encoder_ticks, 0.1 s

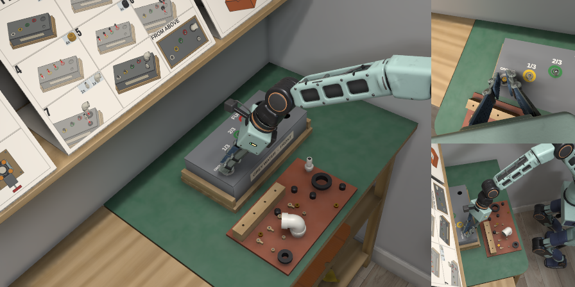R joints -12 31 19 88 3 32 -27, 611 337 922, 35 39 -85, 76 -64 2, 17. Torso joints 229. Base. Camera -160 704 1871, 64 -28 -71, -49 -87 -10
1915,2405,2267,3053,2085,2415,1743,17,229,0,0,2048

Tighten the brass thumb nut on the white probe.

2011,2453,2366,2999,2115,2489,1557,17,229,0,0,2048
